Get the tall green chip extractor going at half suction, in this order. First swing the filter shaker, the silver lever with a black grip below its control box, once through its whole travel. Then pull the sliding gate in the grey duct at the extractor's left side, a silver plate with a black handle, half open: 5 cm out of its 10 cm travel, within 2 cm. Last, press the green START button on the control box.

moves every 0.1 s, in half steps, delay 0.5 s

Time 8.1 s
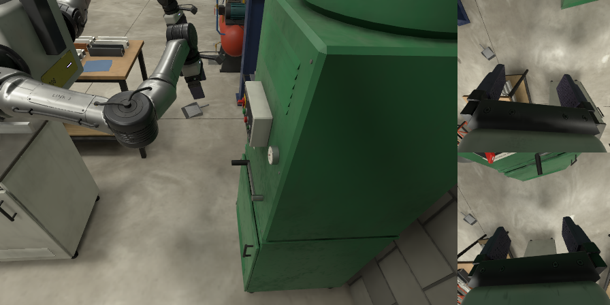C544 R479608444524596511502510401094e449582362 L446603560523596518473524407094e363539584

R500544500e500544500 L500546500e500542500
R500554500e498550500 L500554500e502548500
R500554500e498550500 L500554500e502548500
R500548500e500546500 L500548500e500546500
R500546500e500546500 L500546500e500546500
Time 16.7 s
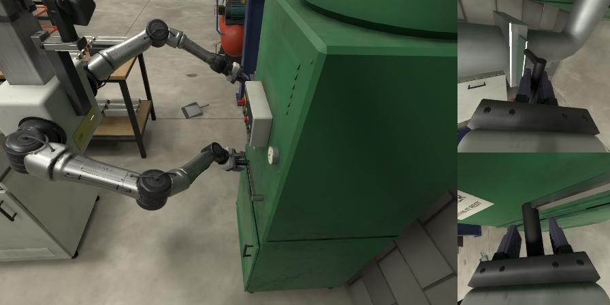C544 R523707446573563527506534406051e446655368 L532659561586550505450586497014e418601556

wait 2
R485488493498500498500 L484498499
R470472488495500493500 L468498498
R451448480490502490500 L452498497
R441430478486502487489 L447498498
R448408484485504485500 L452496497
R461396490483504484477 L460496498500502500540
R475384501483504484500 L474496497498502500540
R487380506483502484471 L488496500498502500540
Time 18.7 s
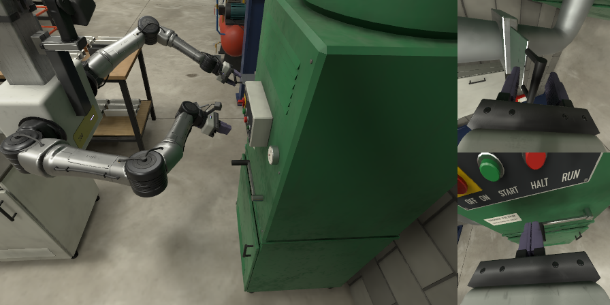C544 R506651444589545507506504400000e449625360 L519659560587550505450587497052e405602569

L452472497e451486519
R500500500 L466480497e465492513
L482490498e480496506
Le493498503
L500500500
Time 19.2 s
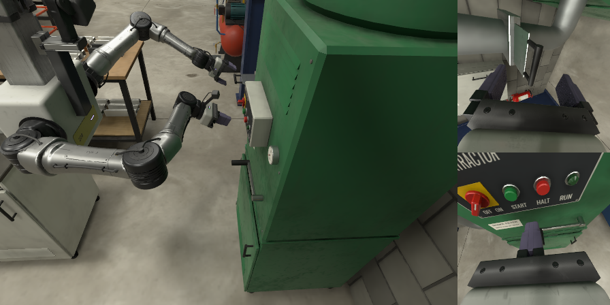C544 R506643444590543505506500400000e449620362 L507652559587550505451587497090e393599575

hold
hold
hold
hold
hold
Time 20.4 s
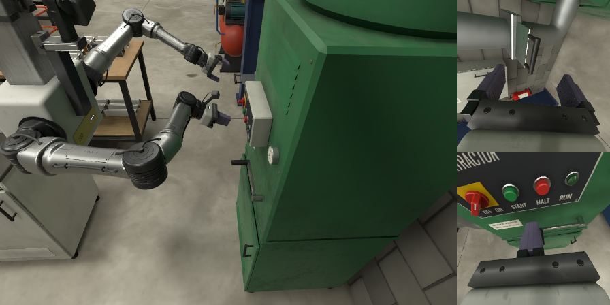C544 R506643444590543505506500400000e449620362 L499648559586550506450586497094e386597578

R527496509
R527498505
R526500503
R524500501
R516500499
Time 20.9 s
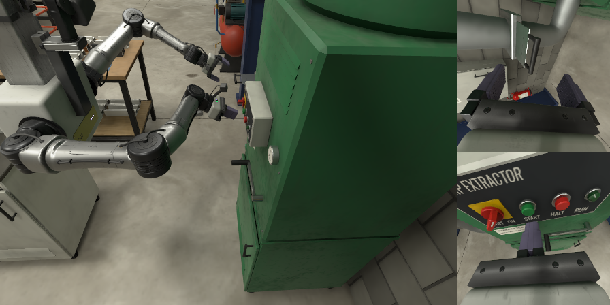C544 R513640452590543505505500400000e450618370 L499648559586550506450586497094e386597578

hold
hold
hold
R496500499
R476500497500500500531
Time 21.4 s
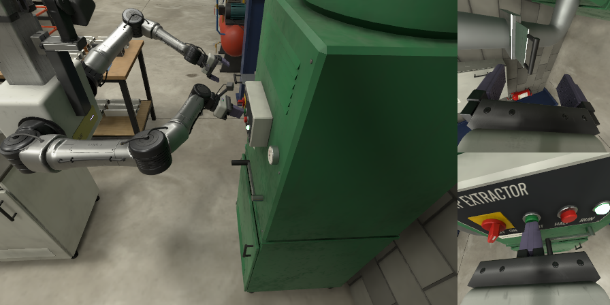C544 R518640453590543505506500400000e450618373 L499648559586551506450586497094e386597578

R444500497
R418502494500500500540
R407502494500500500540
R414500493500500500540
R429500496500500500540
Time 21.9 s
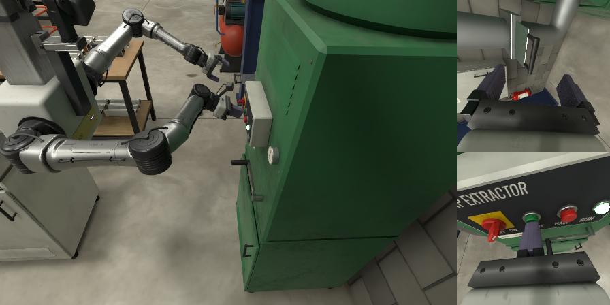C544 R518640453590542505505500400000e450618373 L499648559586550506450586497094e386597578

R450500496500500500540
R474500499500500500540
R490500498500500502540
R498500500500500502540
R500500500500500500538
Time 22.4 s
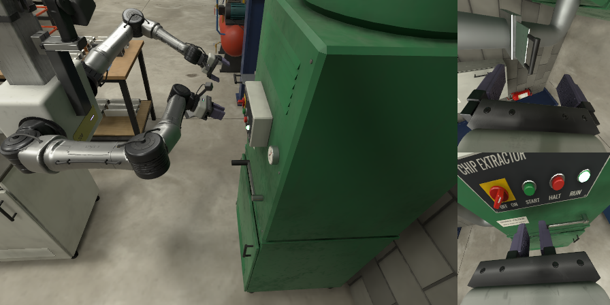C544 R498640452591542506506500400025e449617368 L499648559586550505450586497094e386597578

hold
hold
hold
hold
hold
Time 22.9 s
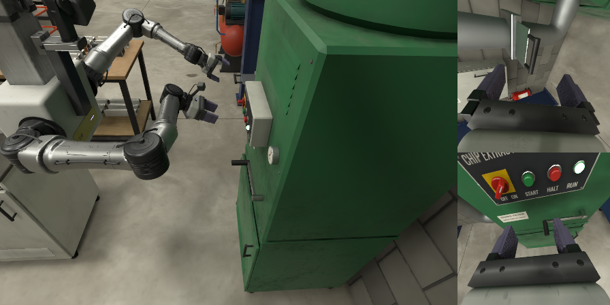C544 R493640451590542506506500400074e449616367 L499648559586550506450586497094e386597578

hold
hold
hold
hold
hold
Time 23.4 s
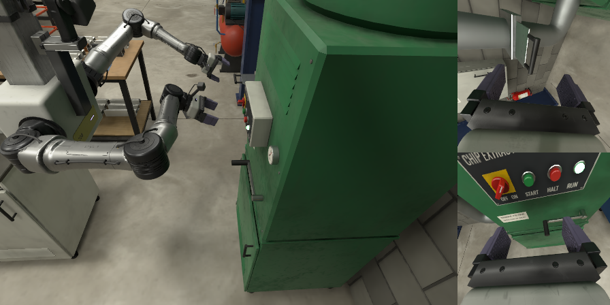C544 R493640451590542506506500400094e449616367 L499648559586550506450586497094e386597578

hold
hold
hold
hold
hold
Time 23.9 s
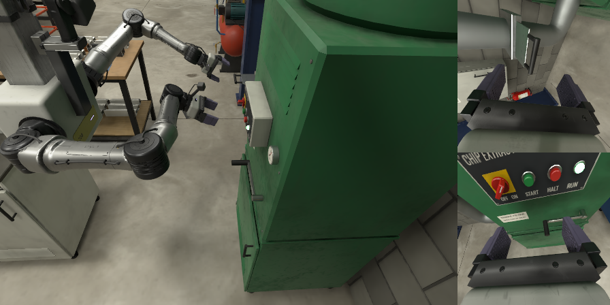C544 R493640451590542506506500400094e449616367 L499648559586550506450586497094e386597578

hold
hold
hold
hold
hold
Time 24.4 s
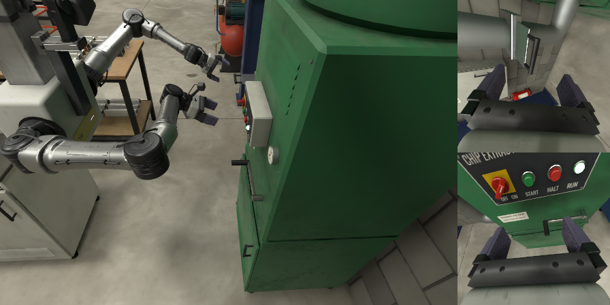C544 R493640451590542506506500400094e449616367 L499648559586550506450586497094e386597578

hold
hold
hold
hold
hold
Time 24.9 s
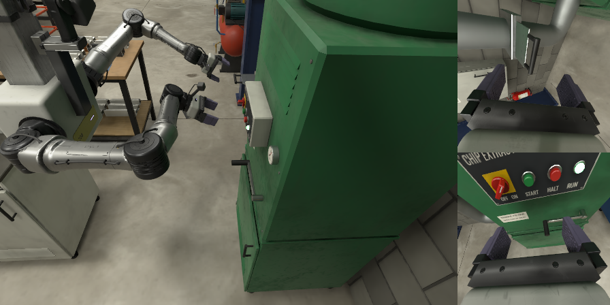C544 R493640451590542506506500400094e449616367 L499648559586550506450586497094e386597578

done
